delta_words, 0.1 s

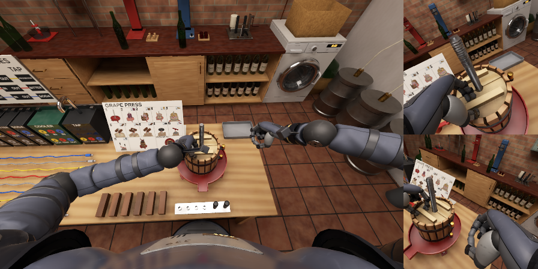R 198 508 315, -38 92 -10, -26 0 97, 0, tips 17 40 106, 19 51 107, 6 44 68, -10 41 61, -21 40 55. L -30 593 323, 28 96 4, 3 3 -100, 22, tips 15 -28 125, 23 -65 126, 6 -66 125, -10 -41 60, -22 -41 54. Base. Head 0 55. Camera 831, 0 82 57, 100 0 0

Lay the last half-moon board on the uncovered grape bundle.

R right 0 open 1t500501499i500498500m500500500r500500500l500500500 L right 0 open 2t500500500i500500500m500497501r500501504l501501503 B500500500
